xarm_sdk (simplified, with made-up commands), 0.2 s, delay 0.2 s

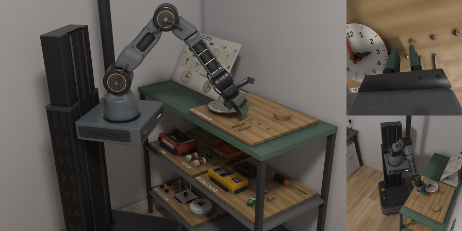R 534 202 67, 39 41 -82, 74 -68 0, 24. Base. Camera 793 -1488 765, -30 87 -39, 95 31 -4
arm.set_servo_cartesian([534.2, 201.8, 66.7, 179.7, -34.5, 47.6])
arm.set_gripper_position(220)
base.move(0.0, 0.0, 0.0)

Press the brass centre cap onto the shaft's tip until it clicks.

arm.set_servo_cartesian([538.1, 196.8, 56.9, 179.5, -34.0, 46.5])
